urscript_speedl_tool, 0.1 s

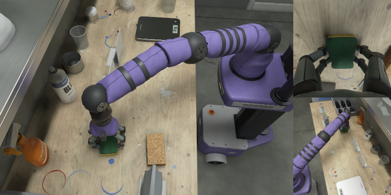R -143 743 268, -1 99 -12, 100 2 7, 56, tips 18 -37 147, 18 35 147, -18 35 146, -18 -35 147. Camera 1665, -1 85 52, 100 1 0

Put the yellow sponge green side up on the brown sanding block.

speedl(in_tool([0.000, 0.000, 0.000, 0.00, 0.00, 0.00]), a=5)
rq_move(179)
set_thumb([0.000, 0.020, -0.008])
set_index([0.000, -0.019, -0.002])
set_middle([0.000, -0.020, -0.004])
set_ring([0.000, 0.028, -0.004])
